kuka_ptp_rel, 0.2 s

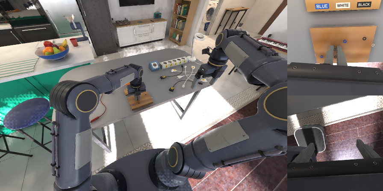R joints 24 -2 0 83 -18 90 -25, 334 -447 207, 0 0 -100, 0 -100 0, 110. L joints -41 53 -3 68 -14 72 45, 478 -107 42, 0 0 -100, 0 -100 0, 8. Torso joints 409. Camera 47 -25 571, 63 -19 -75, -29 -96 0

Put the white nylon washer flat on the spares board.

L: PTP_REL {A1 1.01, A2 2.43, A3 -0.27, A4 -8.16, A5 -0.41, A6 4.38, A7 -2.29}
L: GRIP(5.6)
